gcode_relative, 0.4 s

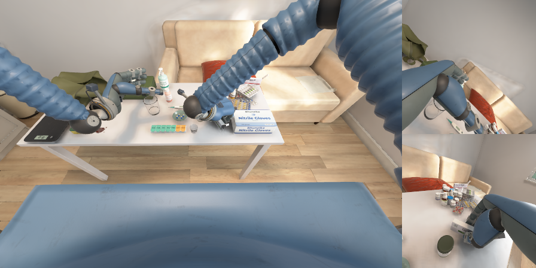R 632 -89 35, 30 0 -95, 48 -86 15, 16, tips 27 53 198, 37 97 199, 7 94 199, -22 92 194. L 675 239 232, 57 -79 -23, -81 -58 -3, 154, tips 26 17 196, 37 -167 199, 7 -168 200, -22 -169 194. Camera 93 2 609, 59 -1 -81, -1 -100 0

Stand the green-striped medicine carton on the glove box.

T1 G91 G1 X-0.2 Y-1.9 Z43.6 A0.0 B0.0 C-1.0 S1.9
